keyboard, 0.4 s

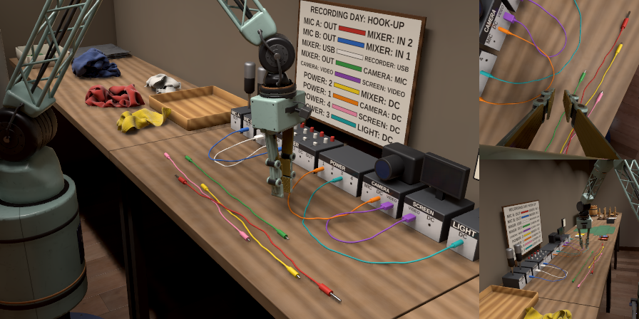R 115 595 1208, 8 100 -6, -66 1 -75, 24. Base. Camera 686, 0 40 92, 100 -1 0

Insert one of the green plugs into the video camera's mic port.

> a2 f2 s69 e14
